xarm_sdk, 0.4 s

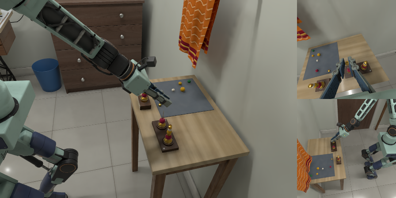R 597 0 158, 71 6 -70, 10 -99 1, 15. Base. Camera 441 -561 653, 13 75 -65, 99 -13 5
arm.set_servo_cartesian([597.2, 0.4, 158.2, 178.8, -45.2, 6.7])
arm.set_gripper_position(93)
base.move(0.0, 0.0, 0.0)

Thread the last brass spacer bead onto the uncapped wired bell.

arm.set_servo_cartesian([595.6, -1.7, 153.1, 178.7, -45.1, 6.6])
arm.set_gripper_position(65)
base.move(0.2, -0.1, 0.0)
